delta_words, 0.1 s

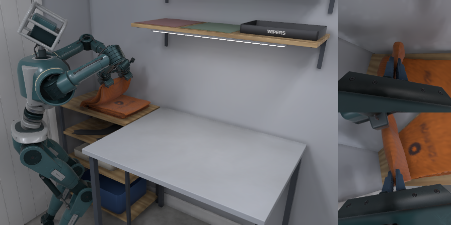R -380 608 1912, -14 64 76, 66 63 -41, 8. L -280 609 2078, -7 60 80, 65 63 -41, 7. Base. Camera 1601, 1 38 92, 100 -2 0

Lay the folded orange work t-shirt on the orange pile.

R right 10 down 11 near 5 tipaway 0 close 3 L right 10 down 11 near 6 tipaway 0 close 3 B500500500
